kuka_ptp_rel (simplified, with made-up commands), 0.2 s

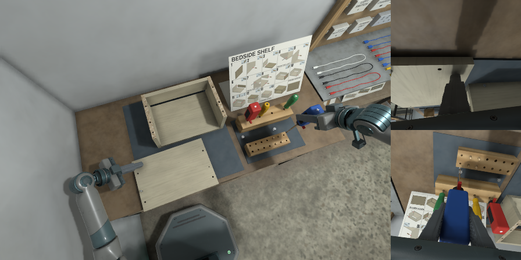R joints 55 100 -77 118 70 -41 28, 468 -595 1113, 49 0 -87, 0 100 0, 42. L joints 8 2 6 98 46 -95 -73, 539 115 891, 18 -68 -71, 97 26 0, 0. Torso joints 921. Base. Camera 301 -80 1810, 33 -11 -94, -32 -95 0

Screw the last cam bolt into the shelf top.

R: PTP_REL {A1 -0.02, A2 0.06, A3 0.26, A4 0.09, A5 0.18, A6 -0.21, A7 -0.05}
R: GRIP(31.7)
L: GRIP(0.3)
